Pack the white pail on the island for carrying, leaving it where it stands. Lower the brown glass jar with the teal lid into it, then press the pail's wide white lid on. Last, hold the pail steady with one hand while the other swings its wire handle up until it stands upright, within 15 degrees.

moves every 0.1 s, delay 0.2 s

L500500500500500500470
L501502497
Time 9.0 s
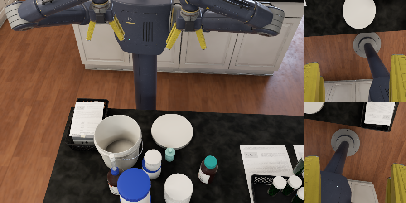C550 R449693498500600500400500501110e369666497 L533689479500600500400500501110e611666487

L502505494e503500503
L504509487499499500500e505499505
L505513480e506503504
L507519471498498500500
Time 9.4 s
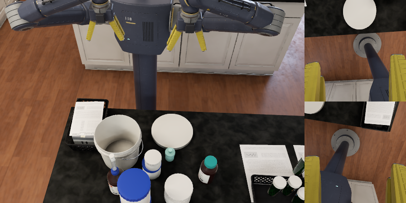C550 R449693498500600500400500501110e369666497 L533691477500600500400500501104e611666487

L509525463498498500500
L511528459498498500500
L512530457498498500500
L512531456497497500500
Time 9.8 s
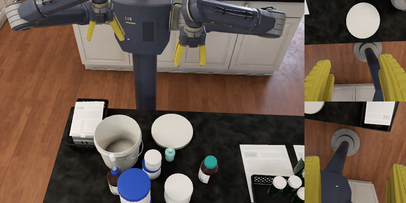C550 R449693498500600500400500501110e369666497 L536700464500600498400500498081e614669488

L512531455497497500500
L512530455497497500500
L512530455497497500500
L512530455497498499500
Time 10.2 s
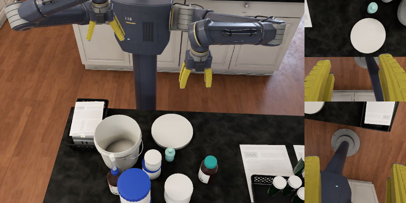C550 R449693498500600500400500501110e369666497 L542712445500600496400500494081e616677485

L512531455497498499500
L512531455497497500500
L512531456497497500500
L512530455496498500500
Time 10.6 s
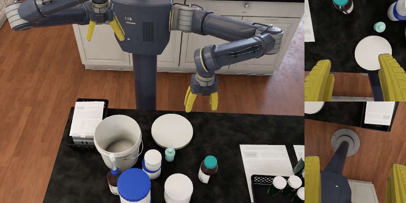C550 R449693498500600500400500501110e369666497 L547725426501600493400501491081e614683481

L511530455496498500500e490521487
L511530456497497500500
L511530457497497500500
L509525462497498499500
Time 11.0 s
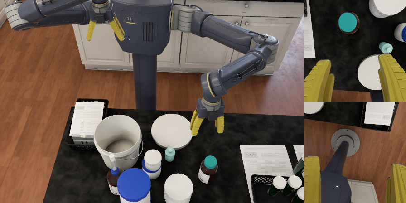C550 R449693498500600500400500501110e369666497 L552738407501600490401500487081e611691476

L508521469497499499500
L505516477497499500500
L504510484
L502505491
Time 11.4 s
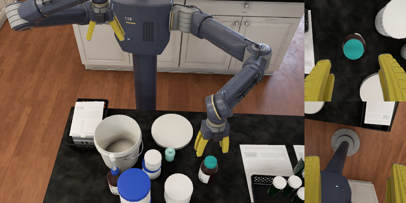C550 R449693498500600500400500501110e369666498 L556749392502599487401500484081e604698470

hold
hold
L500501500500499500487
L500504500
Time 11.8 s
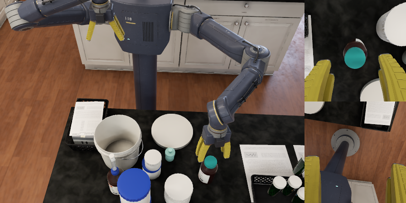C550 R449693498500600500400500501110e369666497 L557751389502599486401500484081e603699469

L500508500500500500500
L500515499
L500522499
L500526499
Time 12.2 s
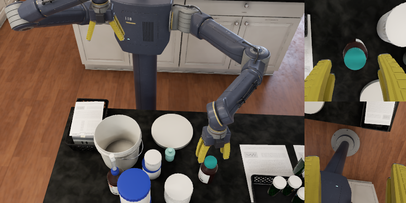C550 R449693498500600500400500501110e369666497 L557754389502599486401500484069e603701469

L500525498
L500519498
L500511499
L500505500
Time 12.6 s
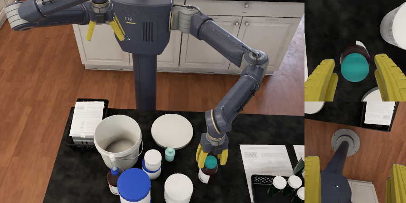C550 R449693498500600500400500501110e369666497 L557764388502599487401500484068e603706468

hold
hold
L500500500500500500460
L500500500500500500460
L500500500500500500460
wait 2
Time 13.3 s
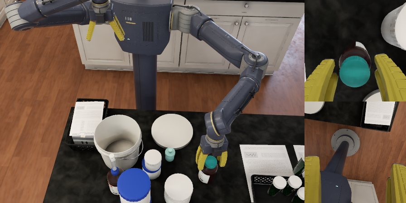C550 R449693498500600500400500501110e369666497 L557766388502599487401500484068e603707468

L500500500500500500460
L500500500500500500460
L500500500500500500460
hold
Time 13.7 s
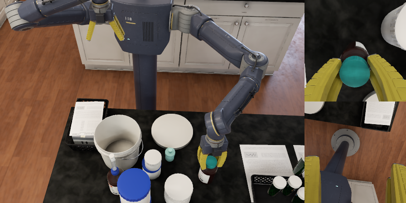C550 R449693498500600500400500501110e369666497 L557766389502599487401500484040e603707468

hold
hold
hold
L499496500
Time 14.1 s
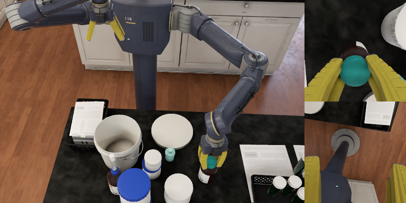C550 R449693498500600500400500501110e369666497 L557765389502599487401500484037e604707468

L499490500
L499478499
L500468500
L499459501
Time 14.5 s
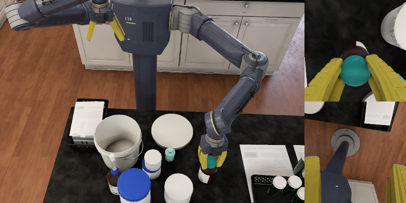C550 R449693498500600500400500501110e369666497 L557764389502599487401500484037e603706468

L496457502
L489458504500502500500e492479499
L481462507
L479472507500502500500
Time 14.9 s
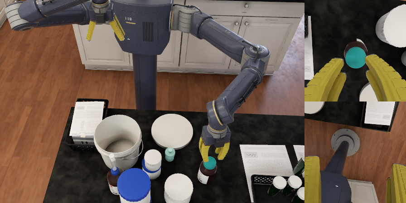C550 R449693498500600500400500501110e369666497 L556748389502599486401500484034e602697469

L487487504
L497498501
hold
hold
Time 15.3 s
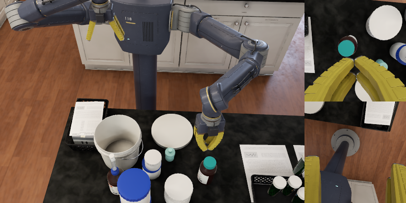C550 R449693498500600500400500501110e369666497 L549736391502599486401500486000e599691468

L503503499500500500540
L506507497500499500540
L510514496500499500540
L511520495500499500540
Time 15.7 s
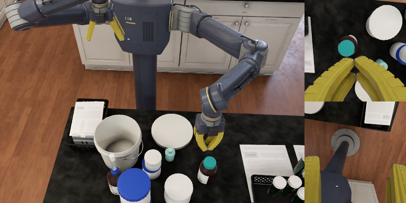C550 R449693498500600500400500501110e369666497 L550737391502599486401500486000e599691468

L512524496500499500540
L511523496500499500540
L506519498500499500540
L502513498500499500530
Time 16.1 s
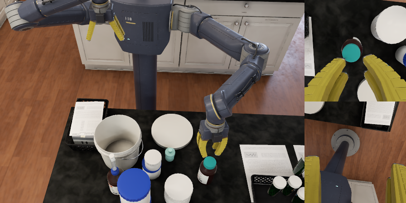C550 R449693498500600500400500501110e369666497 L554744389502599486401500485037e601695468

L500507500
hold
L500500500
hold
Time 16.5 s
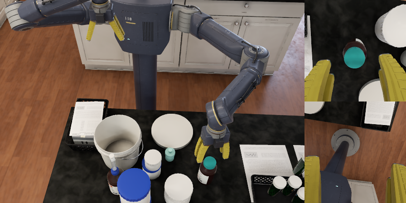C550 R449693498500600500400500501110e369666497 L555751389502599487401500483081e602699468

L500501500500500500487
L500503500
L501508500
L501516499
L501523498
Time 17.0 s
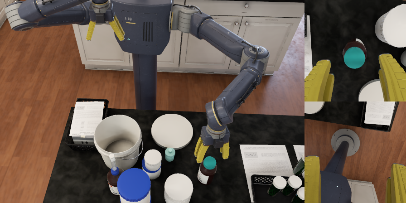C550 R449693498500600500400500501110e369666497 L556751389502599487401500483081e602699468

L501526498
L501525498
L500519499
L500512499
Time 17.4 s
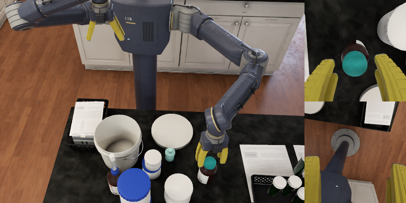C550 R449693498500600500400500501110e369666497 L556760388502599487401500483069e602704468

hold
hold
L500500500499501500460
L500500500499501500460
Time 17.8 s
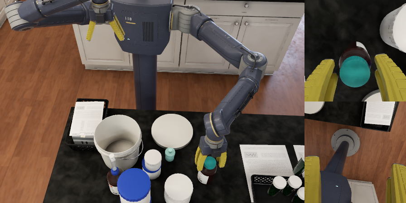C550 R449693498500600500400500501110e369666497 L556766388502599487401500483069e602707468

L500500500500500500460
hold
L500500500500500500460
L500500500500500500460
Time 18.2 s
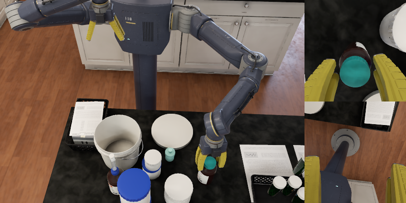C550 R449693498500600500400500501110e369666497 L556765388502599486401500484059e603707468

L500500500500500500490
L500500499500500500490
L500501499500500500490
L500501499500500500490
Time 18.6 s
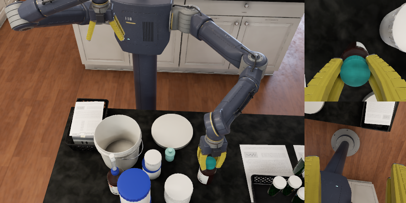C550 R449693498500600500400500501110e369666497 L556765388502599486401500484038e603707468

L500501500500500499490
L500501500500500499490
L500501500500500500500
hold
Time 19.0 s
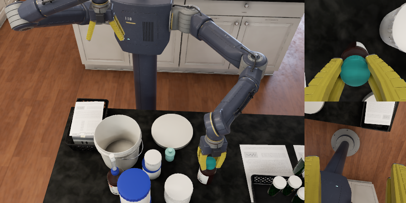C550 R449693498500600500400500501110e369666497 L556765388502599486401500484037e602707468

hold
L500501499
hold
hold
L500496499
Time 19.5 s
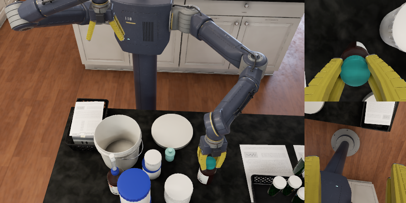C550 R449693498500600500400500501110e369666497 L556765388502599486401500484037e602707468

L500490499
L500478500
L499467501
L499454500
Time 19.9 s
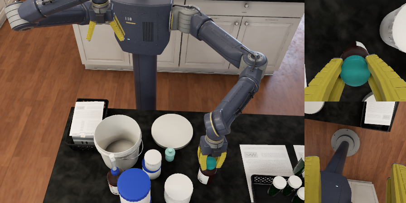C550 R449693498500600500400500501110e369666498 L556763387502599487401500484037e602704468

L499448500e495475501
L494447502e493474501
L488452505500501500500
L479458507500503500500
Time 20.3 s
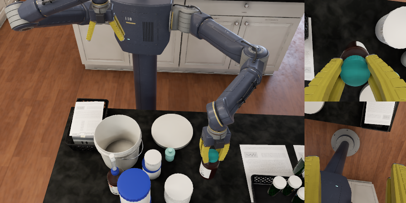C550 R449693498500600500400500501110e369666497 L556747387502599486401500484037e601697468

L472465511500503500500
L462473515500504500500
L456479517500505500500
L451482519500506500500
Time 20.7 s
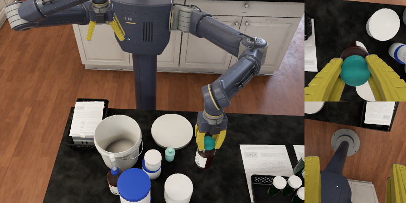C550 R449693498500600500400500501110e369666497 L548730391502599487401500487037e596686468

L450482520500506500500
L450483520500506500500
L450484520500506500500e474492492
L449484520500506501500
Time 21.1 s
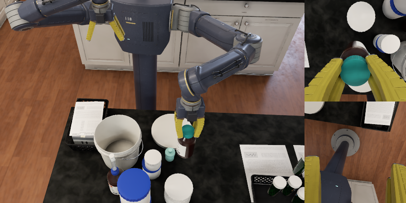C550 R449693498500600500400500501110e369666497 L528722398501599486400500495037e588680466

L449484520500506501500
L450486519500505500500
L449489519500505500500
L448493518500505500500
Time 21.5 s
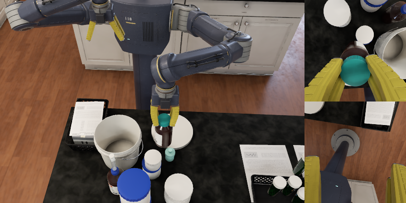C550 R449693498500600500400500501110e369666497 L504715408499599486400500505037e573675462

L448496517500504500500
L449499517500504500500e462502494
L451501516e463504494
L459503513500502501500e468503497
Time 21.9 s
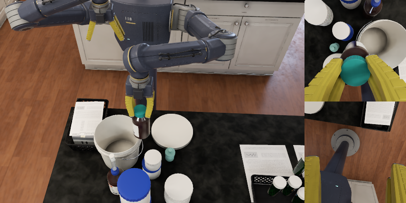C550 R449693498500600500400500501110e369666497 L482713415499599486401500511037e556673459

L467502511500502501500
L478501508500502500500
L486500505
L493499502
